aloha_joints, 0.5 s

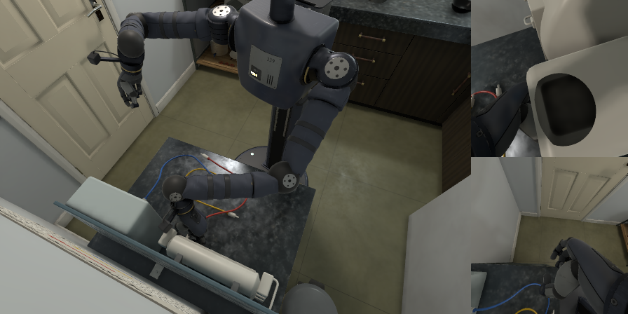R joints 83 59 -65 120 75 -112 156, 491 -275 255, 35 38 -86, -4 -91 -42, 20, tips 17 23 106, 17 71 108, 6 44 74, -10 40 66, -21 39 59. L joints 57 9 -53 66 27 -105 161, 655 121 45, 46 -23 -86, 37 -83 42, 15, tips 17 -26 106, 17 -68 108, 6 -44 73, -10 -41 66, -22 -39 58. Torso joints 717. Base. Camera 698 414 855, -40 -39 -83, -66 75 -4
[0.993, 0.165, -0.917, 1.154, 0.468, -1.840, 2.805, 0.15, 0.017, -0.026, 0.106, 0.017, -0.068, 0.108, 0.006, -0.044, 0.073, -0.010, -0.041, 0.066, -0.022, -0.039, 0.058, 1.449, 1.031, -1.137, 2.092, 1.314, -1.958, 2.729, 0.20, 0.017, 0.023, 0.106, 0.017, 0.071, 0.108, 0.006, 0.044, 0.074, -0.010, 0.040, 0.066, -0.021, 0.039, 0.059, 0.717, 0.000, 0.000, 0.000]

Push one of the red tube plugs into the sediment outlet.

[0.944, 0.223, -0.936, 1.306, 0.465, -1.850, 2.766, 0.15, 0.017, -0.027, 0.106, 0.017, -0.067, 0.108, 0.006, -0.044, 0.075, -0.010, -0.040, 0.066, -0.022, -0.039, 0.058, 1.449, 1.031, -1.137, 2.090, 1.313, -1.958, 2.727, 0.21, 0.017, 0.023, 0.107, 0.017, 0.071, 0.108, 0.006, 0.044, 0.074, -0.010, 0.040, 0.065, -0.021, 0.038, 0.059, 0.717, 0.000, 0.000, 0.000]
